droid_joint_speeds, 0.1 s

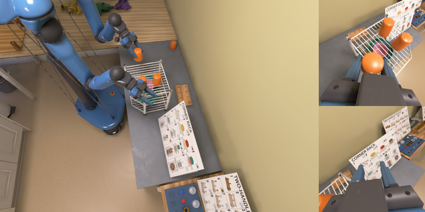R joints 20 9 132 0 -81 0, 563 -392 1208, 81 -30 -50, -34 -94 0, 44. L joints -39 9 138 -6 -102 4, 446 -53 1180, 60 -36 -71, -52 -85 0, 51. Torso joints 783. Base. Camera 570 -815 1997, 4 44 -90, 100 6 7

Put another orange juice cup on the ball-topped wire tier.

[-0.02, -0.01, 0.02, -0.02, -0.01, 0.01, 0.53, -0.13, 0.32, -0.49, 0.33, 0.18, -0.26, 0.56, 0.000, 0.000, 0.000, 0.00]
